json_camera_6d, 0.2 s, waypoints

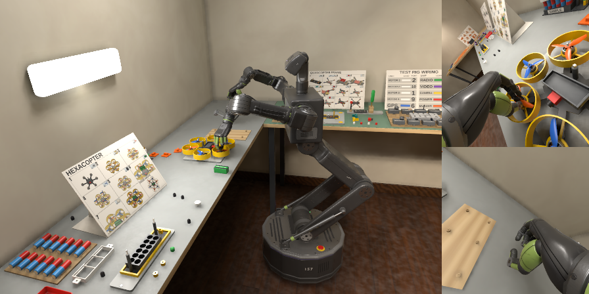R 97 -304 2161, 7 92 39, -91 -10 39, 11, tips 17 29 106, 18 65 108, 6 44 74, -10 40 66, -21 39 59. L -2 1 1793, 4 94 35, 59 -30 75, 9, tips 15 -35 125, 24 -59 125, 7 -60 125, -10 -40 66, -22 -39 60. Base. Camera 1590, -8 -92 -39
{"right": {"position": [0.097, -0.304, 2.161], "rotation": [-0.402, 0.384, -0.831, -0.913, -0.102, 0.395], "gripper": 0.011, "thumb": [0.017, 0.029, 0.106], "index": [0.018, 0.065, 0.108], "middle": [0.006, 0.044, 0.074], "ring": [-0.010, 0.040, 0.066], "little": [-0.021, 0.039, 0.059]}, "left": {"position": [-0.002, 0.001, 1.793], "rotation": [-0.809, -0.172, 0.562, 0.586, -0.305, 0.751], "gripper": 0.009, "thumb": [0.015, -0.035, 0.125], "index": [0.024, -0.059, 0.125], "middle": [0.007, -0.060, 0.125], "ring": [-0.010, -0.040, 0.066], "little": [-0.022, -0.039, 0.060]}, "base": [0.000, 0.000, 0.000]}

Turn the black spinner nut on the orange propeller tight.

{"right": {"position": [0.097, -0.304, 2.161], "rotation": [-0.402, 0.384, -0.831, -0.913, -0.102, 0.395], "gripper": 0.010, "thumb": [0.017, 0.029, 0.106], "index": [0.017, 0.065, 0.108], "middle": [0.006, 0.044, 0.073], "ring": [-0.010, 0.040, 0.066], "little": [-0.021, 0.039, 0.059]}, "left": {"position": [-0.002, 0.000, 1.793], "rotation": [-0.799, -0.177, 0.575, 0.600, -0.301, 0.741], "gripper": 0.005, "thumb": [0.015, -0.036, 0.125], "index": [0.024, -0.054, 0.125], "middle": [0.006, -0.060, 0.125], "ring": [-0.010, -0.040, 0.066], "little": [-0.021, -0.039, 0.060]}, "base": [0.000, 0.000, 0.000]}
